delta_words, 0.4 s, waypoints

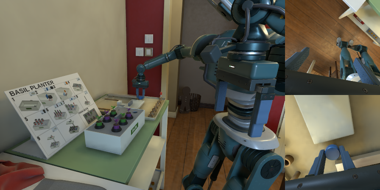R -13 399 1234, -1 100 0, -94 -1 33, 34. L 197 154 340, 0 100 1, -12 -1 99, 110. Base. Camera 447, 0 30 95, 100 0 0

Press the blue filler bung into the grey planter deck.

R left 6 up 44 near 84 tipaway 0 close 10 L right 0
